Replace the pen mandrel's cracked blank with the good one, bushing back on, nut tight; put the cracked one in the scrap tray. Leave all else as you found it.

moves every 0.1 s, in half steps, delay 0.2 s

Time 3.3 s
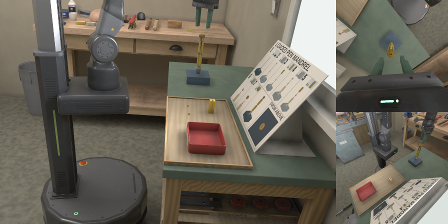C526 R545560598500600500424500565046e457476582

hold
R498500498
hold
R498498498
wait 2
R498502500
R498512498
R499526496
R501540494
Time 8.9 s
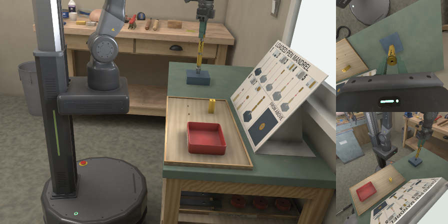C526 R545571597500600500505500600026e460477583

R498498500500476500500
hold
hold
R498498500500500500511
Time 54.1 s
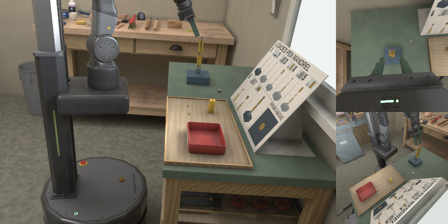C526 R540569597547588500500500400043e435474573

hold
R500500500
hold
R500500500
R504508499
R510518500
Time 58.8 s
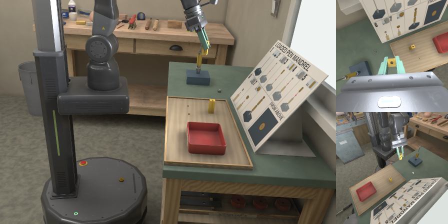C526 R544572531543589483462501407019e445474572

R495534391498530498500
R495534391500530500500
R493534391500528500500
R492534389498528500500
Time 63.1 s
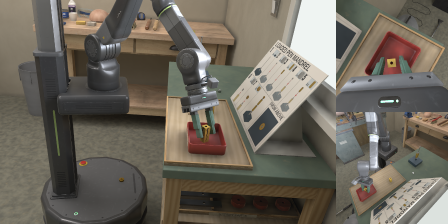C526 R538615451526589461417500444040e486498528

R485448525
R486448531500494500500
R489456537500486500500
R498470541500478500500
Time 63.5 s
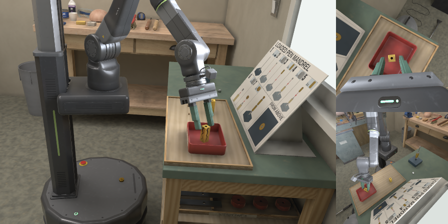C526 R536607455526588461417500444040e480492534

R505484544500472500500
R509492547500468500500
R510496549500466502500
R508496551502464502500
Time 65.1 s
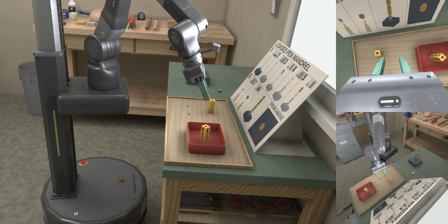C526 R543601498545589498497500400040e472483549

R504506530
R500502512
hold
R498498502
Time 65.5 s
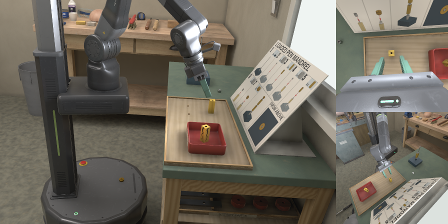C526 R545603507545589500501499400043e472483552

hold
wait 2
R502508502
R508518500
R516532501500502500500
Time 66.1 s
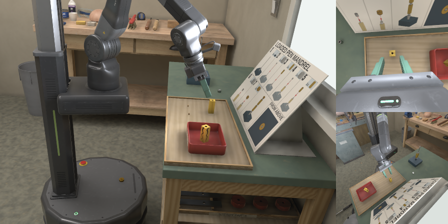C526 R545604507545589500501500400043e473483551

R522542500500504500500
R522542500
R518532498500502500500
R512522500
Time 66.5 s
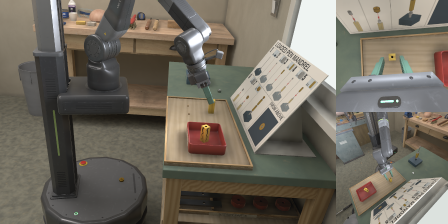C526 R550612507545589500500500400043e481487548

R507516503
hold
hold
hold
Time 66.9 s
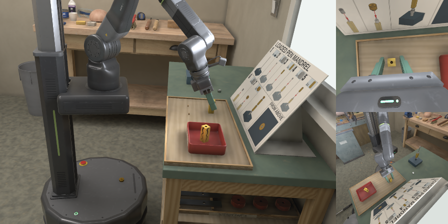C526 R552616507545590500499500400043e484489546

R498498500500500500460
R498498500500500500460
R498498502500502500460
hold
R498500502500500500474
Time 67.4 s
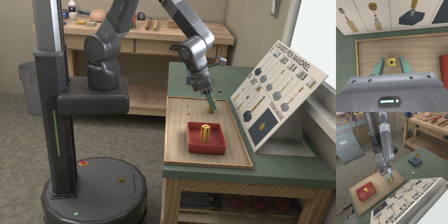C526 R551616506545590500499500400026e484489547

hold
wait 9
R498490500
R498478500
R498462502
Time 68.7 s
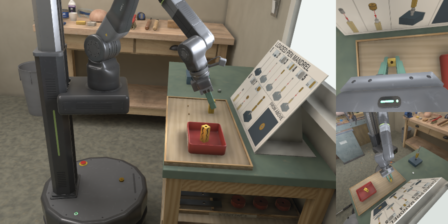C526 R551616507544590500499500400019e484489547

R498452509
R498440523
R497430537
R496420550
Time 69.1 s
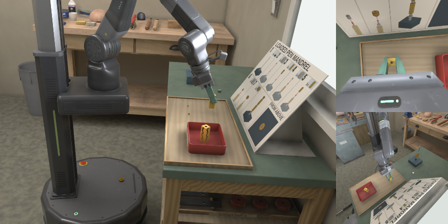C526 R551606508545590500499500400019e478485551

R494418560
R494422571
R495428578
R494434585
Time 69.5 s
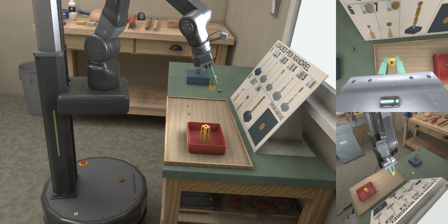C526 R551591519544590499498500400019e464478562

R493440589
R494446593
R494450595502498500500
R494452595
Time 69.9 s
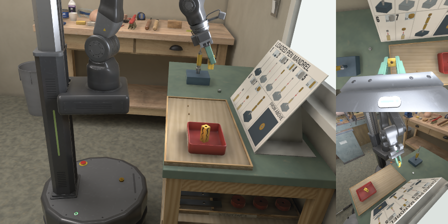C526 R550576539544590499498500400019e451475570

R492452595
R492452595500498500500
R492454595
R495460597
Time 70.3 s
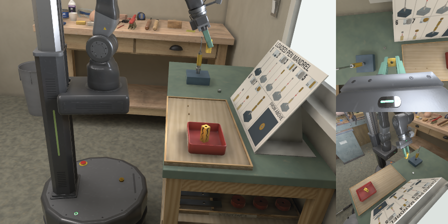C526 R549567557545590500499500400019e440474574

R493468599
R494478603
R493490601
R495502591
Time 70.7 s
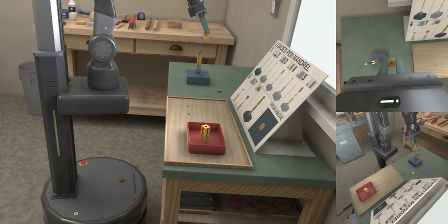C526 R547559578545590499499500400019e435474573

R496508572
R499512545
R500514520
R499512504
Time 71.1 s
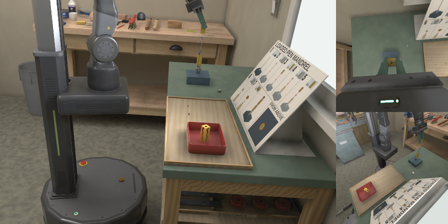C526 R546560595545590499500500400019e438474574

hold
hold
R500498500
hold
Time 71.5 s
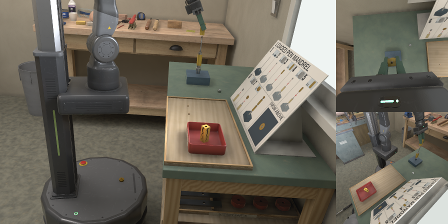C526 R546562597545590500500500400019e438474575

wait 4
R500500498
hold
R500500498
hold
hold
R500500500
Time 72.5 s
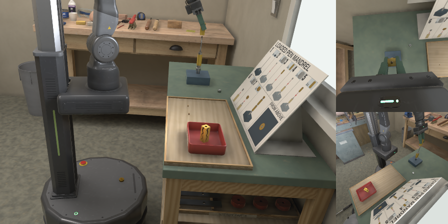C526 R547562596544590500500500400019e438474575

R502502500
R502506502
R502508502
R500508500
R500508498
R500510500
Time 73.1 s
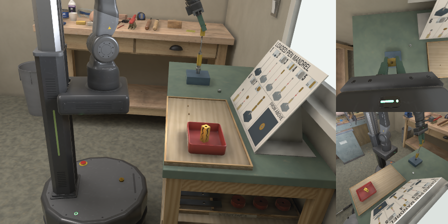C526 R547563597544590500500500400019e440474575

R500512500
R500514500
R502506500
hold
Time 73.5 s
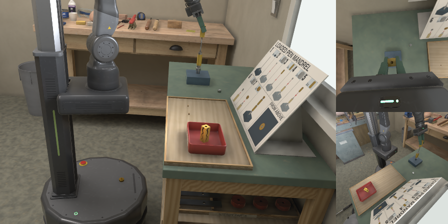C526 R547565597544590500500500400019e440474576

hold
R500512500
R500526500
R500544500
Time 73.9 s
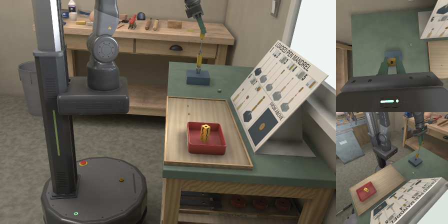C526 R547566597544590500500500400019e441474576

R502554500
R500554500
R502546500
R502534500
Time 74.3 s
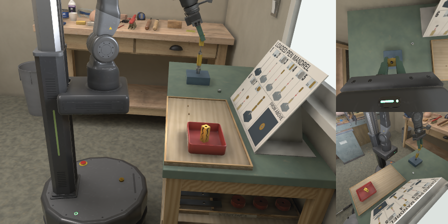C526 R547577597545590500500500400019e446475578

R502520500500500500521
R502508500
hold
hold
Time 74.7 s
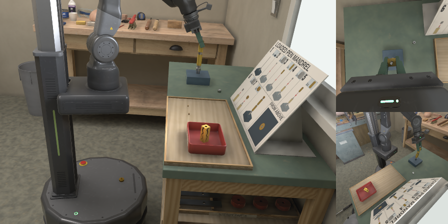C526 R547581597545590500500500400023e449475580

R498500498
hold
hold
hold
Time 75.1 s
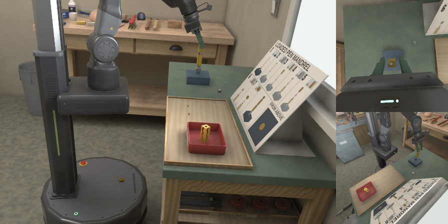C526 R547582596544590500500500400040e449475580

R494490501
R488476500
R479458498
R475446497
R480448490
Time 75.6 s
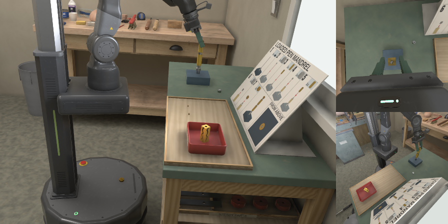C526 R546579597544590500500500400040e444474578

R494460479500502500500
R519478462500506502500
R540494445500510502500
R555506430501512504500
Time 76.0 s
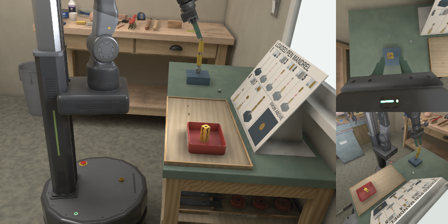C526 R544568592544590500498501400040e438474574

R562510422499512504500
R567520417499514504500
R562530422498514502500
R552552435500510502500
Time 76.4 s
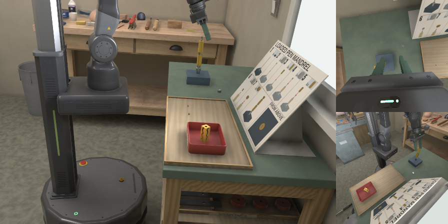C526 R555570578542591496491500400040e450475577

R539574451500508502497
R523592471
R508602488
R500604498
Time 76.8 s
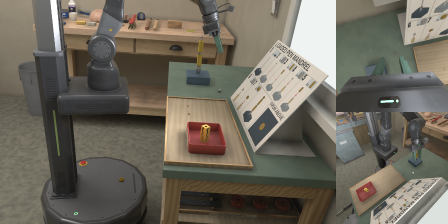C526 R565583566539592494483501401040e467479577

R498602500
R498590500
R498574500
R498550500
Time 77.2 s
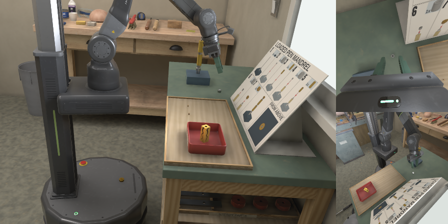C526 R566605565539592494483501401037e482485578

R498528500
R498510500
hold
R498498500
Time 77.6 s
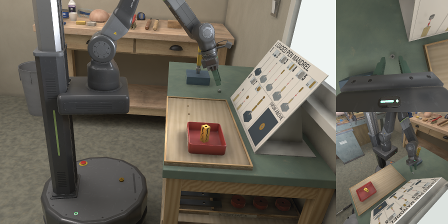C526 R566615565539592494483501401037e488488579

hold
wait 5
R502508500
R505518497
R509528496498502500500
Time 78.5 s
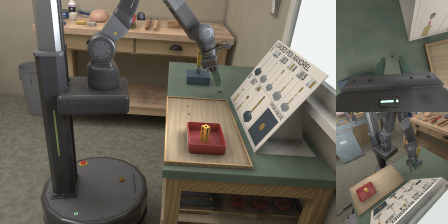C526 R566615565540592494483501401037e489488579

R511532496
R510528498
R505518497
R502508500
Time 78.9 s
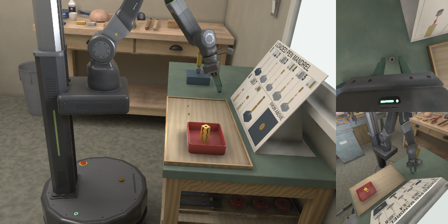C526 R569622564539592493482500402037e495492579

hold
hold
R498498500500500500463
hold
hold
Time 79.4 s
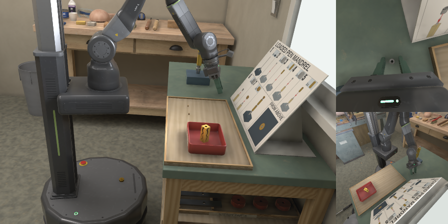C526 R569623564539592493482500402037e496493579

hold
hold
hold
hold
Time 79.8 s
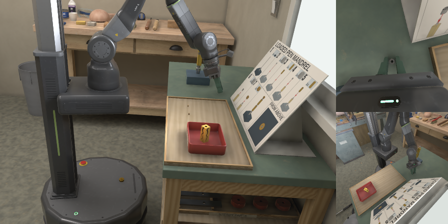C526 R569623564539592493482500402015e496493579

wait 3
R498488498
R498476500
R495460505500498500500
R492446510500496500500
R489428514500494500500
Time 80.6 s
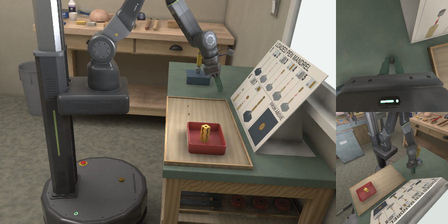C526 R569618564539592493483500402015e493490579

R484414522500494500500
R483404526500492500500
R481402526500492500500
R481402526500492500500
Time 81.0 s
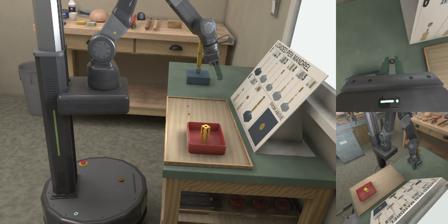C526 R566604568540592494486500401015e478483579

R481400526500492500500
R479400529500490500500
R480402531500490500500
R473412538500492502500
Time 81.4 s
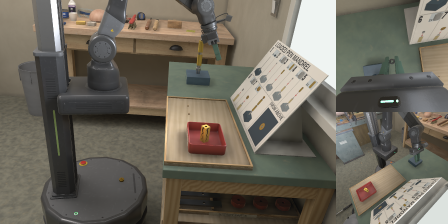C526 R562583574540591497493500400015e460477578

R465424550500494502500
R457448561500496500500
R452474569
R454496566500498500500
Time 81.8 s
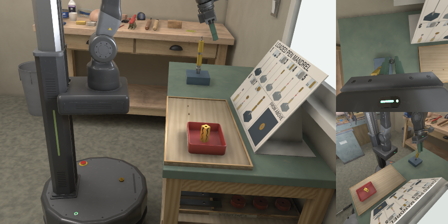C526 R555564585540592499498499400015e447475577

R462506554
R476514533
R489514516
R497510505
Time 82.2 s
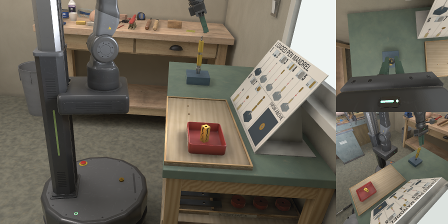C526 R547565596540592499499499400015e442474576

hold
hold
hold
hold
